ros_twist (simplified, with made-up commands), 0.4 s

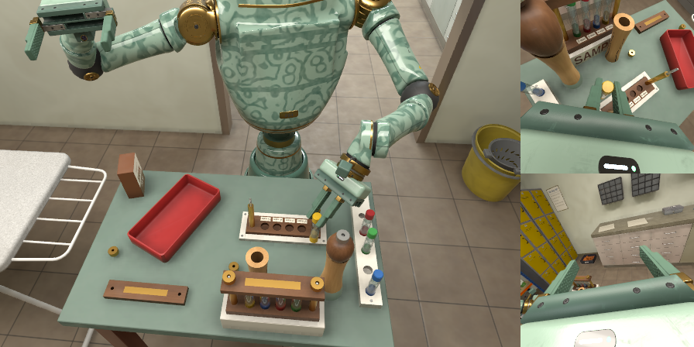R 415 -445 510, 99 -1 -13, -1 -100 -2, 110. L 583 -34 143, 35 -61 -71, -87 -50 -1, 19. Base. Camera 1015 -212 808, -66 9 -75, 16 99 -3

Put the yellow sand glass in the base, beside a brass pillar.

right_twist: {linear: {x: 0.000, y: 0.000, z: 0.000}, angular: {x: 0.00, y: 0.00, z: 0.00}}
right_gripper: {position: 0.110}
left_twist: {linear: {x: -0.124, y: -0.167, z: 0.013}, angular: {x: 0.00, y: -0.01, z: -0.43}}
left_gripper: {position: 0.015}
cmd_vel: {linear: {x: 0.000, y: 0.000}, angular: {z: 0.000}}
